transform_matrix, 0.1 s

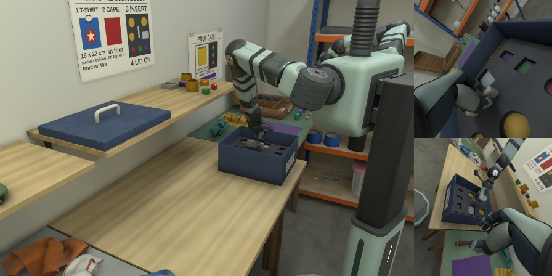R 400 -280 282, 0 0 -100, 31 95 0, 35, tips 12 15 104, 17 63 106, 3 63 105, -11 64 102. L 442 -16 106, 2 4 -100, -39 92 2, 2, tips 13 -27 104, 15 -45 105, 5 -38 53, -8 -36 47. Base. Camera -429 994 693, 72 -58 -39, -63 -78 0
right matrix: -0.952 0.306 -0.001 0.400 0.306 0.952 0.003 -0.280 0.002 0.002 -1.000 0.282; gripper: 0.035; thumb: 0.012 0.015 0.104; index: 0.017 0.063 0.106; middle: 0.003 0.063 0.105; ring: -0.011 0.064 0.102
left matrix: -0.920 -0.392 0.023 0.442 -0.391 0.920 0.035 -0.016 -0.034 0.023 -0.999 0.106; gripper: 0.002; thumb: 0.013 -0.027 0.104; index: 0.015 -0.045 0.105; middle: 0.005 -0.038 0.053; ring: -0.008 -0.036 0.047
base: 0.000 0.000 0.000

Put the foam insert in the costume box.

right matrix: -0.952 0.306 0.001 0.399 0.306 0.952 0.003 -0.280 0.000 0.003 -1.000 0.282; index: 0.017 0.064 0.106
left matrix: -0.917 -0.400 0.015 0.443 -0.399 0.916 0.031 -0.016 -0.026 0.022 -0.999 0.112; gripper: 0.000; thumb: 0.015 -0.044 0.097; index: 0.017 -0.027 0.096
